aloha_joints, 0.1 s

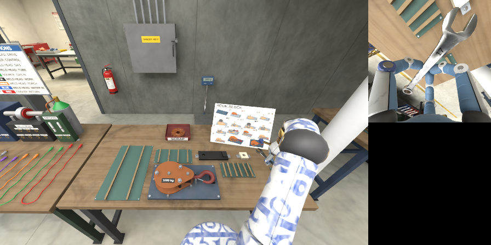R joints 37 43 -2 75 1 64 28, 492 -341 113, -4 1 -100, 40 -92 -3, 12, tips 0 -23 134, 5 6 133, -10 6 131. Torso joints 577. Base. Camera 27 151 744, 80 0 -60, -1 -100 0
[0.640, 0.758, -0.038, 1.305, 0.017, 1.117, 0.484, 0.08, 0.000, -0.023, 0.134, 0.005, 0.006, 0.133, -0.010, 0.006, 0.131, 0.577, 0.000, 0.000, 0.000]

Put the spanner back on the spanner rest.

[0.687, 0.862, -0.098, 1.118, 0.059, 1.194, 0.613, 0.00, 0.000, -0.013, 0.128, 0.001, -0.003, 0.128, -0.009, 0.003, 0.131, 0.577, 0.000, 0.000, 0.000]
